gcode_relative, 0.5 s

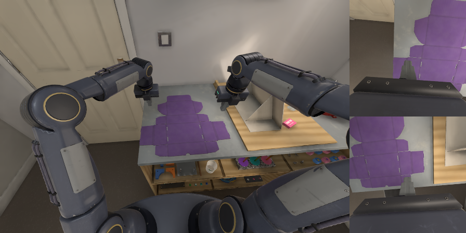R 456 -258 232, 18 0 -98, 0 -100 0, 0. L 581 86 172, 17 0 -99, 0 -100 0, 0. Base. Head -4 48. Camera 52 -7 644, 67 -5 -74, -8 -100 0

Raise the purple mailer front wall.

T1 G91 G1 X0.2 Y0.3 Z-33.9
T2 G91 G1 X0.2 Y0.2 Z-34.3
